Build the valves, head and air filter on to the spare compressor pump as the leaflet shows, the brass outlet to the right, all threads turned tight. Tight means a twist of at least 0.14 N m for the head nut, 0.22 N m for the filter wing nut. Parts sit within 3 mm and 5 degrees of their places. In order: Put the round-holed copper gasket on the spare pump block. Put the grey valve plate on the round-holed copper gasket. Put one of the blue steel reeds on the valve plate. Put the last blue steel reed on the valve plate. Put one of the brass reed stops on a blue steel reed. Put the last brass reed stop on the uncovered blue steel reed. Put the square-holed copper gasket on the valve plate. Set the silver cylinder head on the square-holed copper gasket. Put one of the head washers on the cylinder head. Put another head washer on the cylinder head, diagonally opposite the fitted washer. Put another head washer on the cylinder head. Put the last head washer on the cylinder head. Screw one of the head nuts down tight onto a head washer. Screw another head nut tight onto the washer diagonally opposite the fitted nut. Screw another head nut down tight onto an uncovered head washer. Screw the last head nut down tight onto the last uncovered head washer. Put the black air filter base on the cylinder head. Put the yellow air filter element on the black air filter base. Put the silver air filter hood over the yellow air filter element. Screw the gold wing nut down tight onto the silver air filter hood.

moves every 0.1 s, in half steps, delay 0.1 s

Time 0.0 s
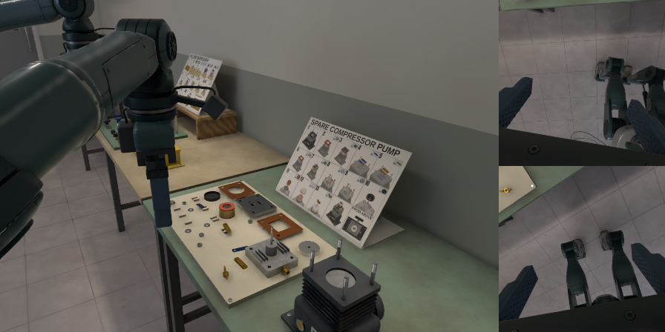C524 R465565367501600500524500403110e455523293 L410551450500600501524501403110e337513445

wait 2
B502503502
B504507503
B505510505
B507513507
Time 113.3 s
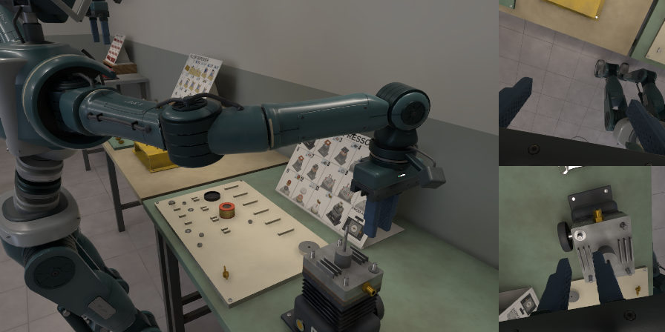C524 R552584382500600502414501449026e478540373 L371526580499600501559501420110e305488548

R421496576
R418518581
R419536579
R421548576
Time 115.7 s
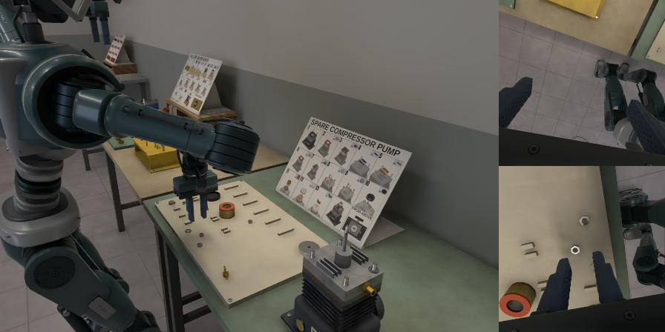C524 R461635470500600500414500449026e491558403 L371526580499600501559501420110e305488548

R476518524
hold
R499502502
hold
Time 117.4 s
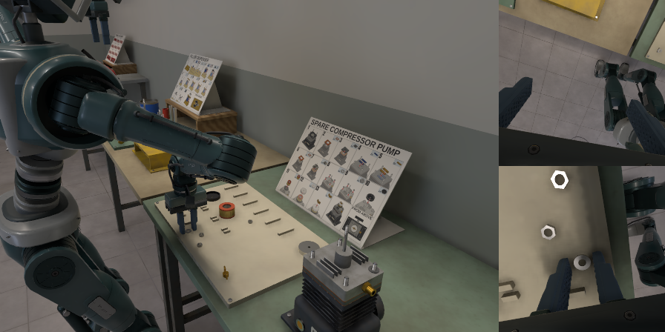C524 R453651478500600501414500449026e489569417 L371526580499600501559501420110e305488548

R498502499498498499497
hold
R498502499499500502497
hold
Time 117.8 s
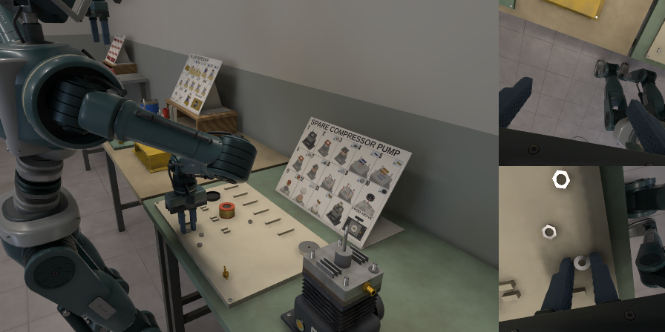C524 R453651478501600500414501449018e489569417 L371526580499600501559501420110e305488548

R500502500499500502497
hold
R500502500500500500500
hold
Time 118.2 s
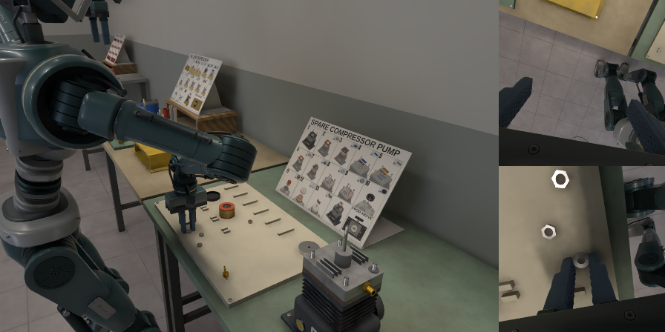C524 R453651478500600500414500449017e489569417 L371526580499600501559501420110e305488548

hold
R501480498
R506460494
R524446472
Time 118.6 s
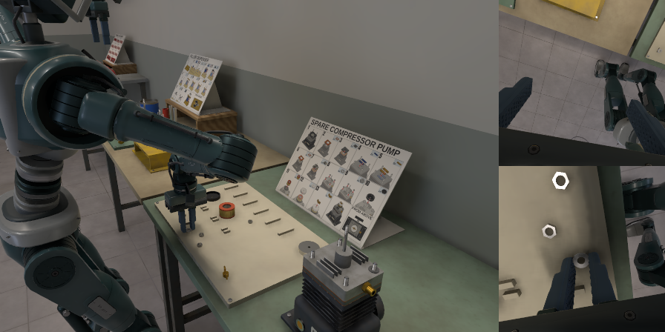C524 R453648478500600500414500449017e490569417 L371526580499600501559501420110e305488548

R542448446
R558450429
R563454425
R565456424
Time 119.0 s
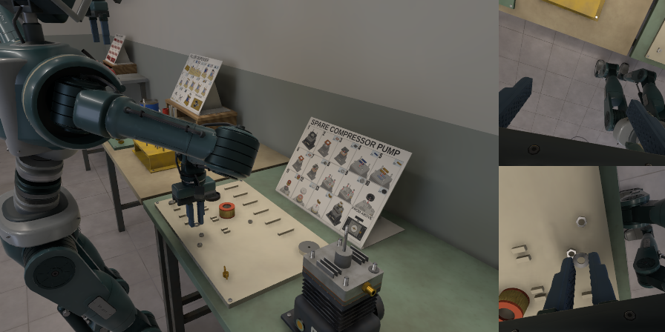C524 R463638466500600500414500449017e490560403 L371526580499600501559501420110e305488548

R564456423
R564456423500500500500
R564456423
R566458422
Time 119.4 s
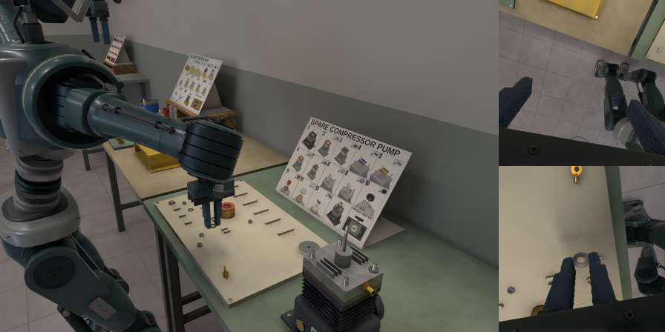C524 R477629450500600501414501449017e483550381 L371526580499600501559501420110e305488548

R566458422500500500500
R565456424
R564456423
R566456422500500500500
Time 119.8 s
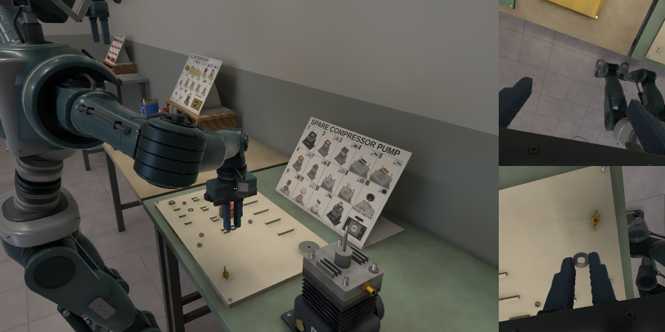C524 R491619434500600501414501449017e471545365 L371526580499600501559501420110e305488548

R566458422
R566458422
R566456422
R566456422500500500500e478502486
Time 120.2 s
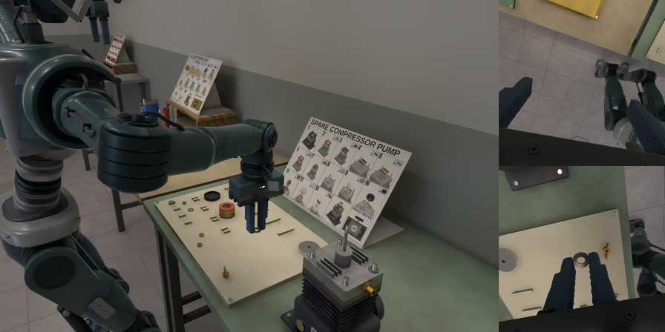C524 R505610418500600501414501449017e461542357 L371526580499600501559501420110e305488548

R566458422e487504491
R566458422e494502494
R565458424
R562468426
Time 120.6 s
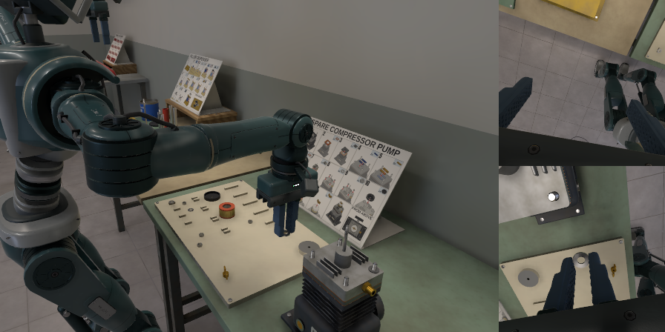C524 R517602403500600501414501449017e458542355 L371526580500600501559501420110e305488548

R555482434
R536506458
R514524482
R502524496
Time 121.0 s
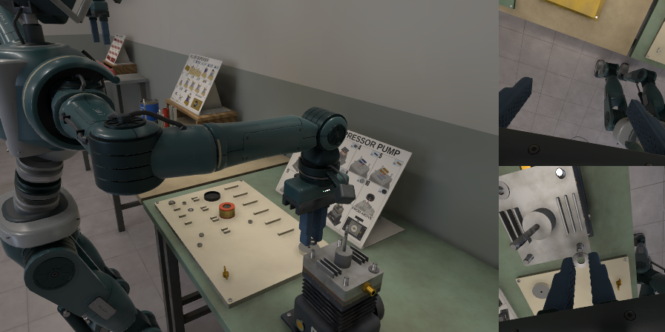C524 R528598390500600501414501449017e460542356 L371526580499600501559501420110e305488548

hold
hold
hold
R500504500
R503510499
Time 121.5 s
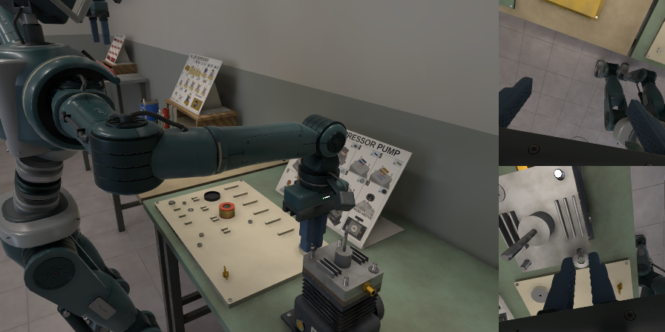C524 R528601390500600501414501449017e460542356 L371526580499600501559501420110e305488548

R501512498
R500512500
R500512500501500498500
R500514500
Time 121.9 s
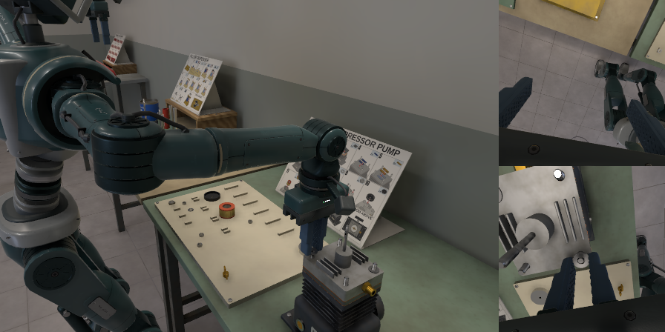C524 R528603390500600501414501449017e460542356 L371526580499600501559501420110e305488548

R500514500
R500512500
hold
R500502500
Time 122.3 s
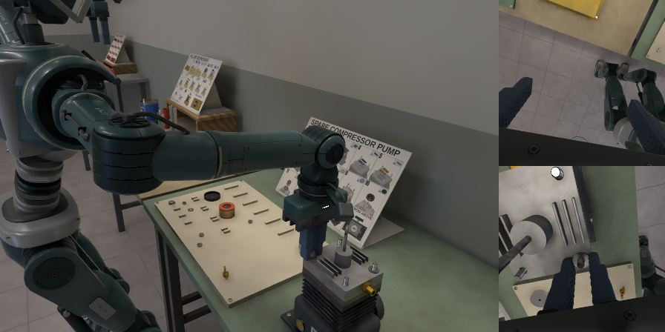C524 R528606390501600501414501449017e460542356 L371526580499600501559501420110e305488548

hold
hold
R500502500500500500509
hold
hold
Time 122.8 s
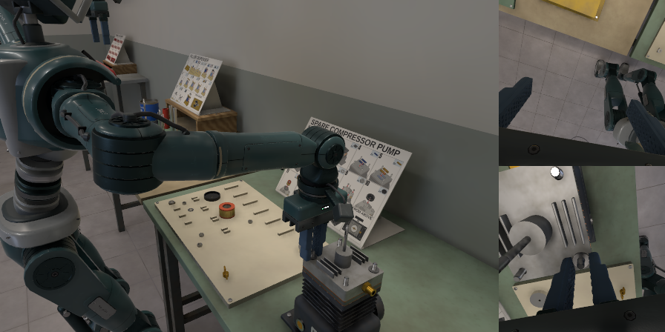C524 R528606390501600501414501449018e460542356 L371526580499600501559501420110e305488548

hold
R497490501
R496470503
R486468522
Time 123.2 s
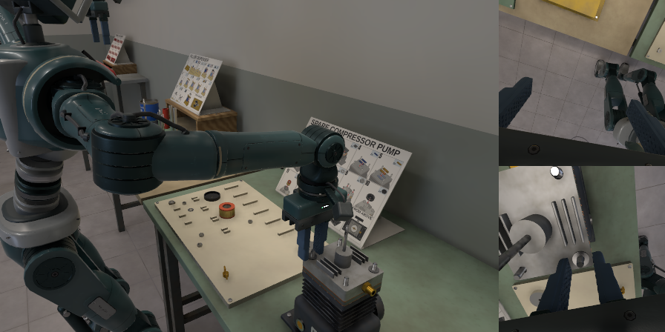C524 R528606390501600501414501449026e460542356 L371526580499600501559501420110e305488548

R466490555
R450514582499500502500
R443526590
R441532591
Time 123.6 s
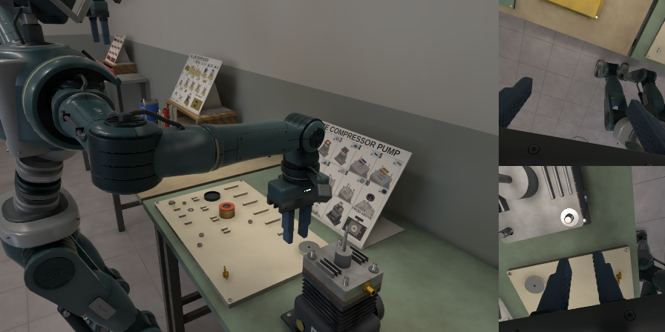C524 R522603400501600501414501449026e459542356 L371526580499600501559501420110e305488548

R441532591
R441532591
R441530591
R441532591
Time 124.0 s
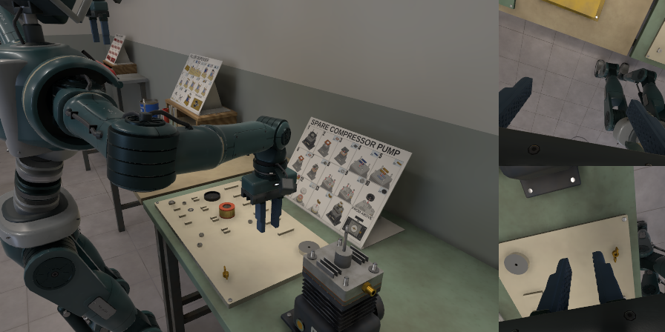C524 R509610419501600501414501449026e463542359 L371526580499600501559501420110e305488548

R442530592500500500500
R440530593
R441530591e555514559
R442532589e555514568
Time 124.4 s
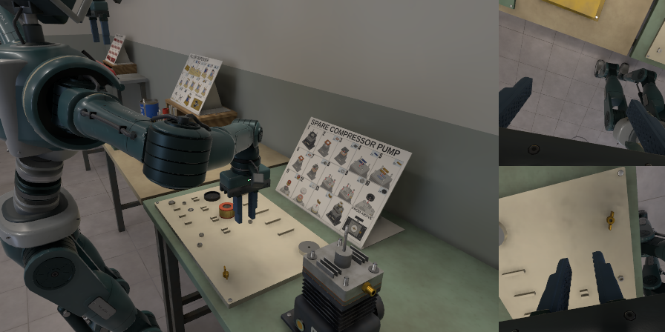C524 R495617440500600501414501449026e473546367 L371526580499600501559501420110e305488548

R443530590500500500500e555522576
R441532591
R442530592
R442530592500500500500
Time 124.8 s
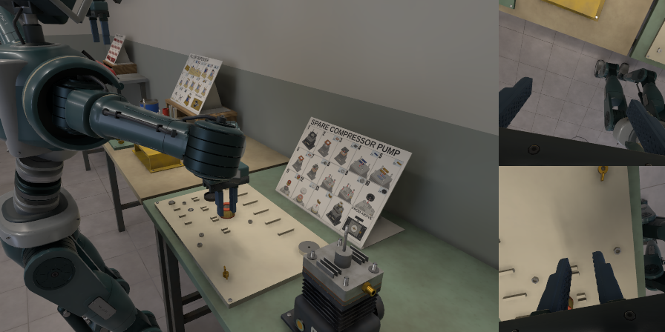C524 R483623459500600500414500449026e484550383 L371526580499600501559501420110e305488548

R443532590
R443532590
R441532591e516534610
R442530592
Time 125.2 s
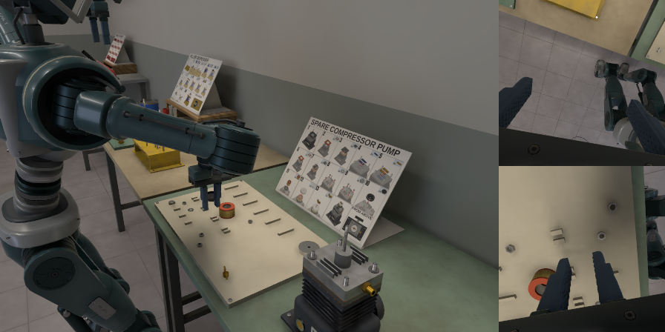C524 R470630478500600500414500449026e491558404 L371526580499600501559501420110e305488548

R442530592
R444530588
R446530585
R456524570
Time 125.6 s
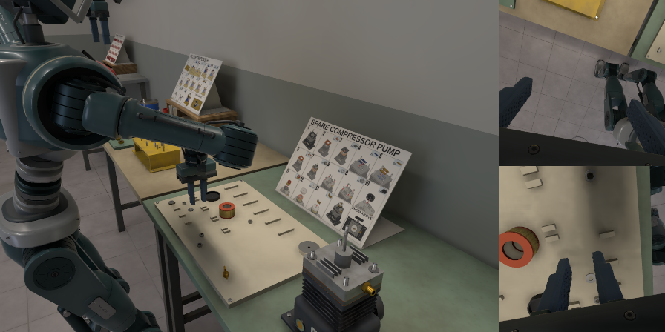C524 R458636497500600500414500449026e491566427 L371526580499600501559501420110e305488548

R468518551
R481510531
R491504513
hold
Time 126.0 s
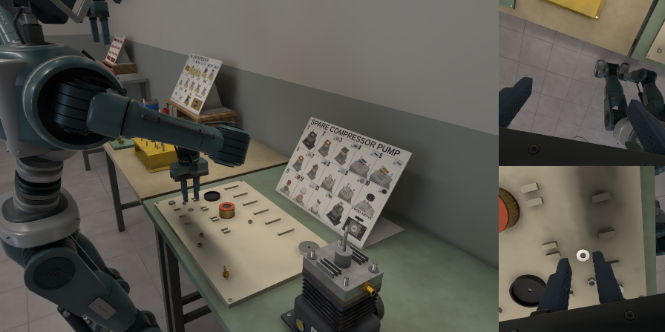C524 R452640506500600500414500449026e487570440 L371526580499600501559501420110e305488548

hold
R496518507
R493536514
R493548514498500499500
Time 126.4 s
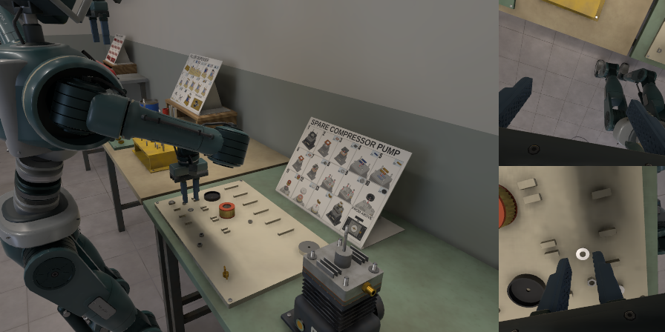C524 R452641507500600501414500449026e486571441 L371526580499600501559501420110e305488548

R497546510
R498536504
R500522500
R500510500
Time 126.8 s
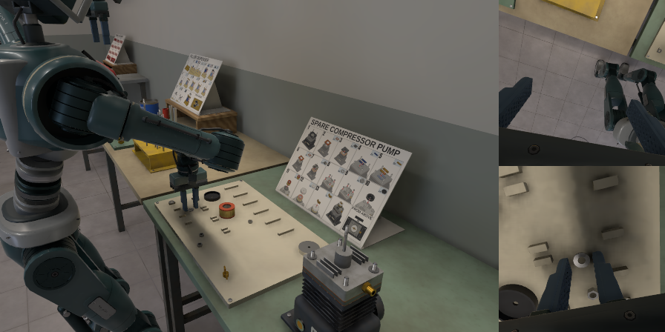C524 R450650509500600500414500449026e483575444 L371526580499600501559501420110e305488548

R500504500
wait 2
R500504500500500500497
hold
R498504499499498502497
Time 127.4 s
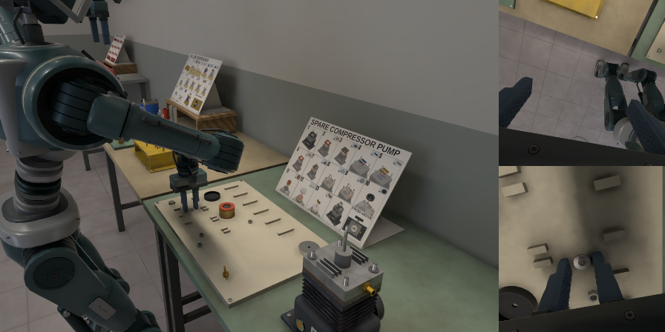C524 R451651509501600500414501449023e483576443 L371526580499600501559501420110e305488548

hold
R496504498499500502497
hold
R498504499500500500497
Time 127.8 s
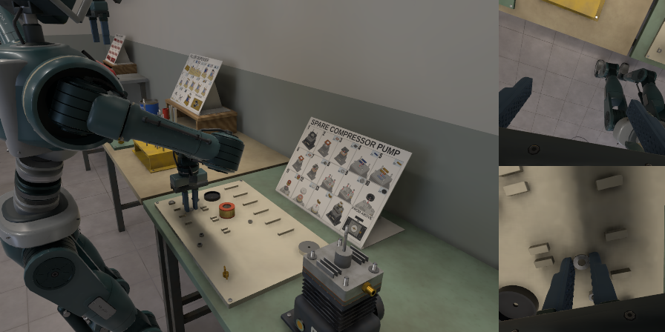C524 R451651509500600500414500449019e483576443 L371526580499600501559501420110e305488548

hold
hold
hold
R499502497499500502505
hold
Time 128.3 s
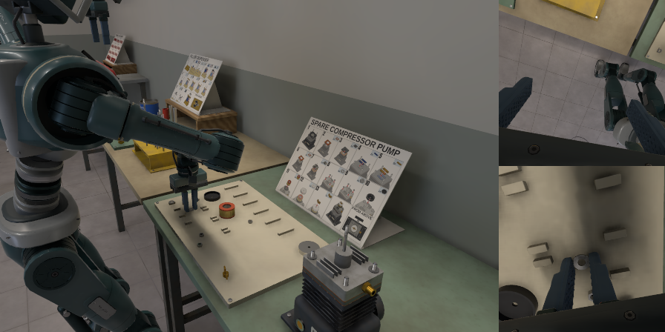C524 R451651509500600501414501449018e483576443 L371526580499600501559501420110e305488548

hold
hold
R503504499498492499500
R503504499498480499500
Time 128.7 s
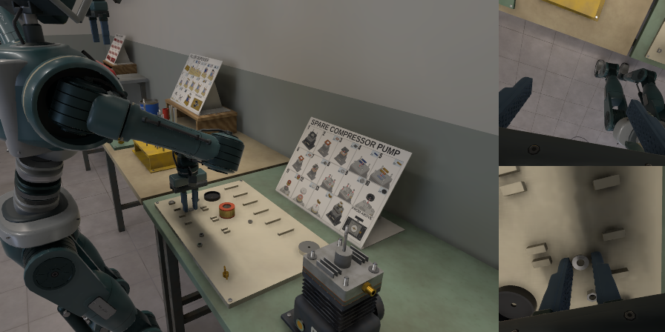C524 R450651509500600501414500449023e483576443 L371526580499600501559501420110e305488548

R501504498500468500500
R500504500499464502500
R497502501499464502500
R497504501499464502500
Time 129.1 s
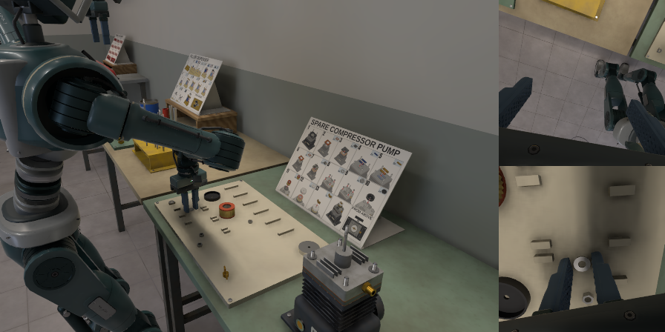C524 R451651509501600501423501436023e484574444 L371526580499600501559501420110e305488548

R495504502501470503500
hold
R496504500499494502500
hold
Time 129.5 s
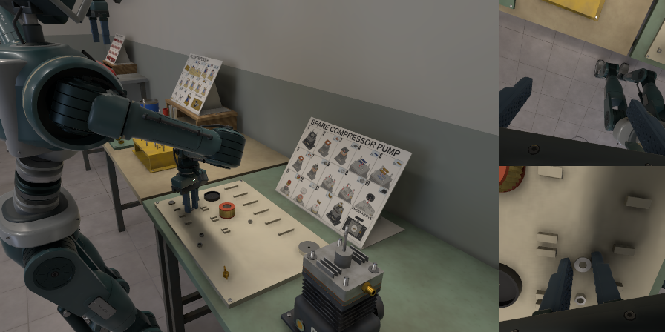C524 R451651509500600500438501421023e484573444 L371526580499600501559501420110e305488548

hold
R495504502499500502497
hold
hold
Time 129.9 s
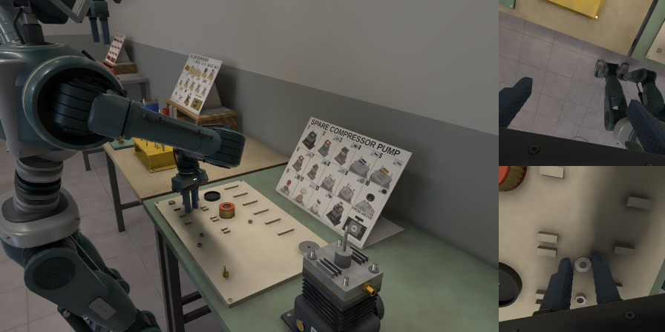C524 R451651509501600500439500421021e484573445 L371526580499600501559501420110e305488548

R496504500501498503497
hold
R497504496500500500497
hold
